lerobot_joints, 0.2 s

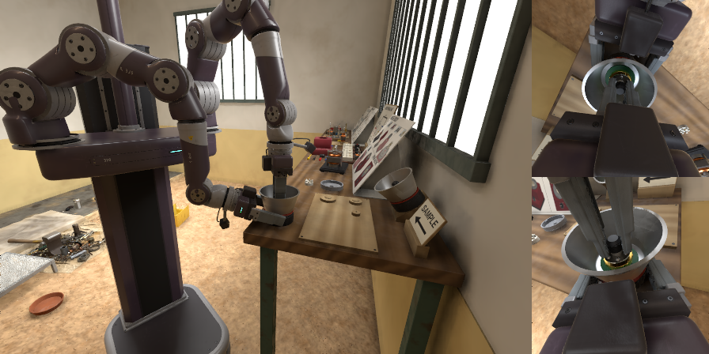R joints -57 57 41 80 1 -69 0, 358 261 22, 53 78 -33, 83 -56 0, 84. L joints 14 18 38 108 -1 16 -135, 360 264 73, 0 0 -100, -85 53 0, 18. Torso joints 713. Base. Camera 808 -161 332, -73 61 -31, 64 77 0
{"right_j1.pos": -57.1, "right_j2.pos": 56.8, "right_j3.pos": 41.1, "right_j4.pos": 80.3, "right_j5.pos": 1.5, "right_j6.pos": -68.9, "right_j7.pos": -0.2, "right_grip.pos": 89, "left_j1.pos": 13.8, "left_j2.pos": 17.9, "left_j3.pos": 37.7, "left_j4.pos": 108.2, "left_j5.pos": -0.7, "left_j6.pos": 15.9, "left_j7.pos": -134.9, "left_grip.pos": 19, "t1.pos": 712.8, "forward.pos": 0.0, "left.pos": 0.0, "turn_left.pos": 0.0}

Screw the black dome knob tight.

{"right_j1.pos": -57.1, "right_j2.pos": 56.8, "right_j3.pos": 41.1, "right_j4.pos": 80.3, "right_j5.pos": 1.4, "right_j6.pos": -68.9, "right_j7.pos": -0.2, "right_grip.pos": 79, "left_j1.pos": 13.8, "left_j2.pos": 18.0, "left_j3.pos": 37.7, "left_j4.pos": 108.1, "left_j5.pos": -0.6, "left_j6.pos": 16.1, "left_j7.pos": -131.1, "left_grip.pos": 30, "t1.pos": 712.8, "forward.pos": -0.1, "left.pos": 0.0, "turn_left.pos": 0.0}
